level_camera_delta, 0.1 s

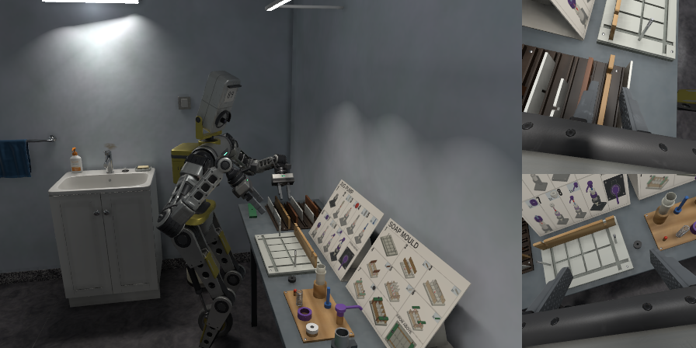R -2 541 1378, 64 77 4, 6 0 -100, 110. L 121 686 1848, 12 75 -65, -98 0 -18, 30. Base. Camera 1620, 0 29 96, 100 0 0

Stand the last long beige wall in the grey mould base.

R500500500500500500500 L491510543501500500500 B500500500
